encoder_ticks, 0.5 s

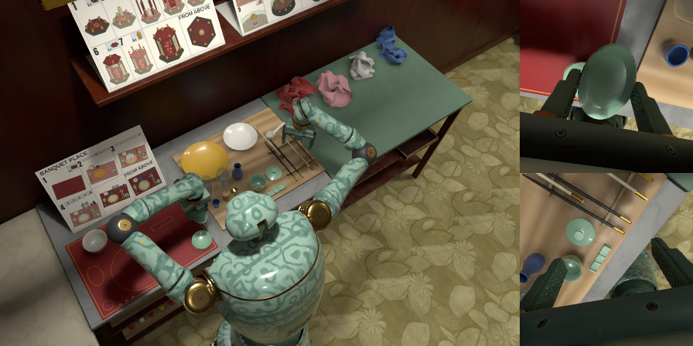R joints 136 80 -91 112 -136 151 -158, 413 -416 233, 2 0 -100, -76 -66 -1, 99. L joints 134 21 -110 114 137 -85 108, 434 54 123, 0 -1 -100, -1 -100 1, 59. Torso joints 196. Base. Camera -295 358 1627, 41 -34 -84, -60 -80 3
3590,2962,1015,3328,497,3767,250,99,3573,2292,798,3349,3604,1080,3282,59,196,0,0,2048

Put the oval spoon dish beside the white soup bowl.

3591,2961,1015,3328,496,3767,250,99,3578,2543,739,3424,3568,1012,3149,46,196,0,0,2048
